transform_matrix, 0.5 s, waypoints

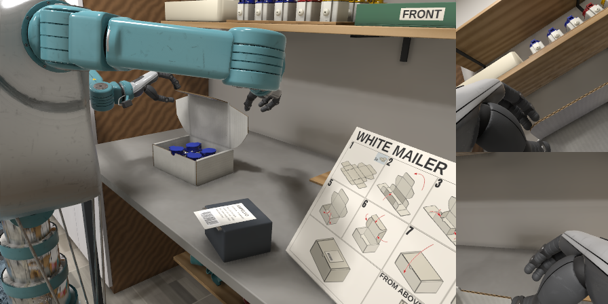R 588 -191 1036, 18 68 -71, 97 -24 2, 35, tips 15 22 124, 21 72 125, 4 72 126. L 503 85 1045, 82 -26 -50, -53 -6 -84, 30, tips 15 -26 124, 21 -72 125, 3 -70 126. Base. Camera -221 -882 1269, 67 66 -33, 71 -71 2
right matrix: 0.155 0.972 0.179 0.588 0.695 -0.236 0.680 -0.191 0.703 0.019 -0.711 1.036; gripper: 0.035; thumb: 0.015 0.022 0.124; index: 0.021 0.072 0.125; middle: 0.004 0.072 0.126
left matrix: -0.190 -0.535 0.824 0.503 -0.964 -0.057 -0.259 0.085 0.186 -0.843 -0.505 1.045; gripper: 0.030; thumb: 0.015 -0.026 0.124; index: 0.021 -0.072 0.125; middle: 0.003 -0.070 0.126
base: 0.000 0.000 0.000

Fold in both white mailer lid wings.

right matrix: 0.156 0.971 0.179 0.588 0.695 -0.236 0.679 -0.191 0.702 0.019 -0.712 1.036; gripper: 0.036; thumb: 0.015 0.021 0.125; index: 0.021 0.072 0.126
left matrix: -0.040 -0.869 0.493 0.526 -0.833 -0.243 -0.496 0.172 0.551 -0.431 -0.715 1.051; gripper: 0.035; thumb: 0.015 -0.022 0.124; middle: 0.004 -0.072 0.125
